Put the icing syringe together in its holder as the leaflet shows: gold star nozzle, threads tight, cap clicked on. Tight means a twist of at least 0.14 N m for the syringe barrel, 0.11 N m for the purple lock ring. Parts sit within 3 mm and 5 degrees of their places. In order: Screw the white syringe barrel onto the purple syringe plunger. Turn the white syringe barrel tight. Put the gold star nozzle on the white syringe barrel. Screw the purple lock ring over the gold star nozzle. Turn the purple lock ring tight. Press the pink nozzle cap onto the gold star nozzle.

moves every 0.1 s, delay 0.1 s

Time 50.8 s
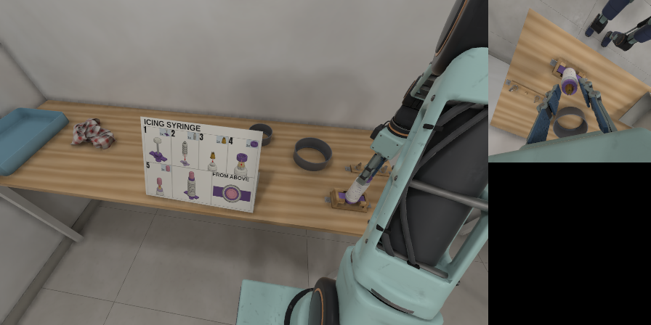C548 R600628354500600499426499433046e554508299

R500501500500441500500
R500500500500441500500e507500496
R500500500500441500500
R499500500500441500500
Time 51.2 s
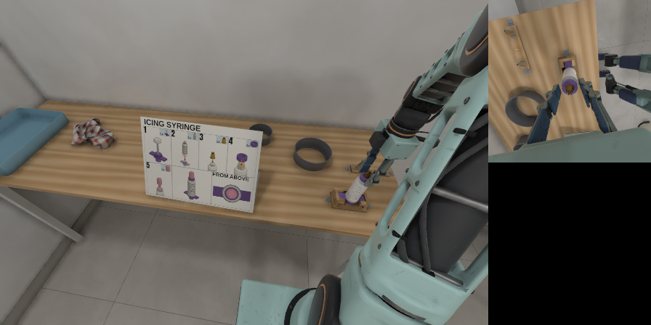C548 R600628354500600500504500400046e558508296

R500500500500446500479
R500500500500467500500
R500500500500488501500
hold
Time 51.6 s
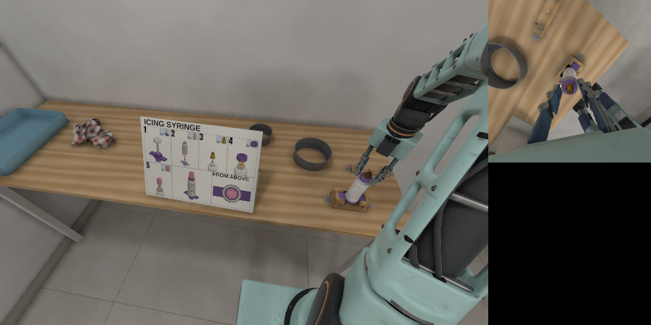C548 R600628354501600499571499429034e561508294

hold
hold
R500500500501504500500
R500500500500523500500
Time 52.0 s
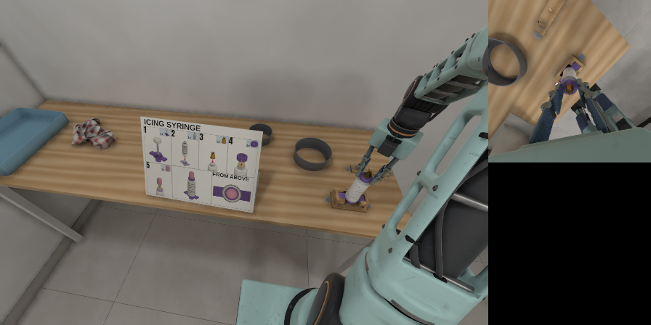C548 R600628354500600499571500429033e561508294

R500501500500544500500
R500501501500554500500
R500501500500556499500
R500501500500555499500
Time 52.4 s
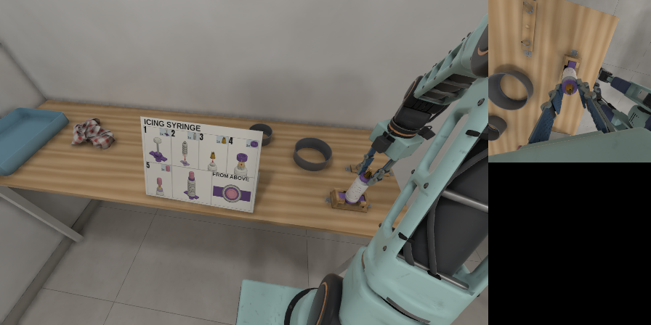C548 R600628354500600500524500403033e559508295

R500501500500555500500
R500501500500554500500e489502508
R500501500500555500500
R500501500500555500500
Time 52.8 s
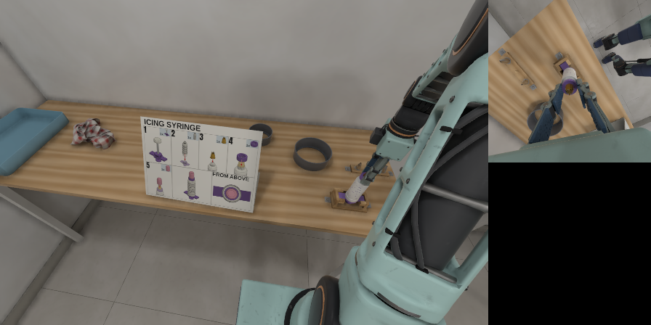C548 R600628354500600500445500416033e555508298

R500501500500556500500
R500501500499555500500
R500501500499555500500
R500501500500554500500e487503510
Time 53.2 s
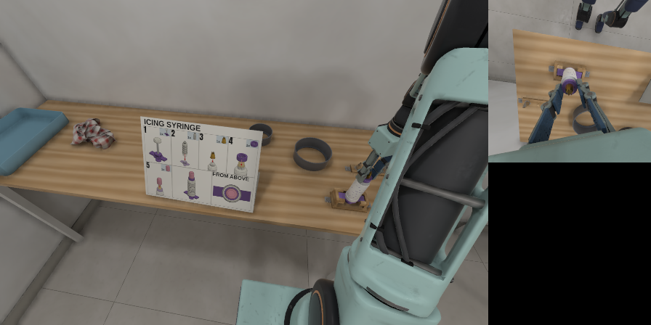C548 R600628354500600500401500484033e551509301

R500501500500555499500
R500501500499555500500
R500501500499555500500
R500501500500555500500
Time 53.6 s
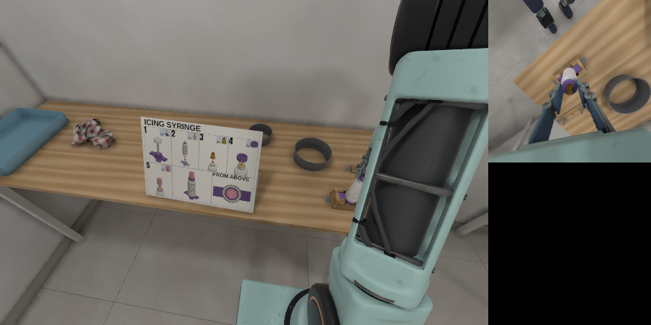C548 R600629354500600500421500561033e546511305

R500501500500555499500
R500501500499555500500
R500501500499555500500e484510513
R500501500500555500500
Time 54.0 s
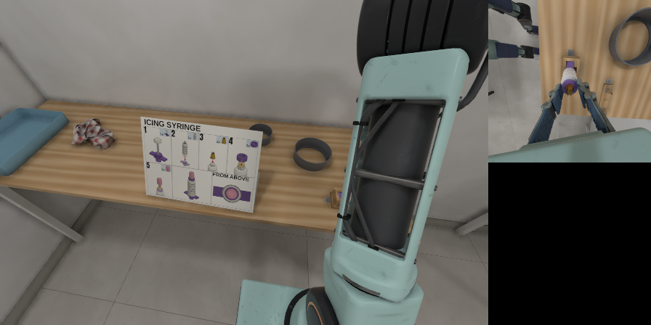C548 R600629354500600500492500600033e540513309

R500501499500555500500
R500501500499555500500
R500501500499556500500e482514516
R500501500499554500500
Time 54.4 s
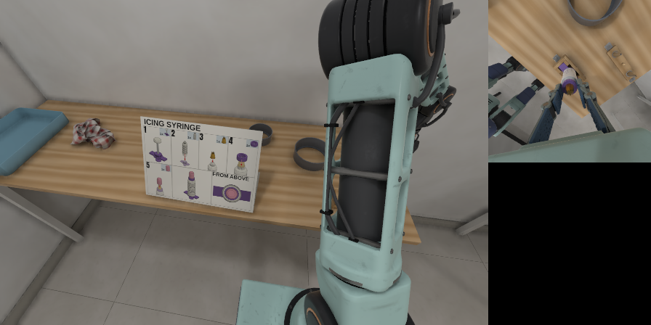C548 R600628354500600500575500566033e532518316

R500501500500555500500
R500501500500556500500
R500501500499555500500
R500501500499555500500e484520516
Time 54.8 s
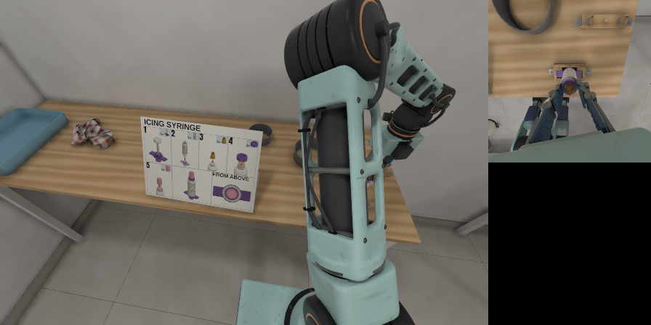C548 R600628354500600500600500500033e527523320

R500501500500555500500
R500501500500555500500
R500501500500551500500
R500501500500532500500
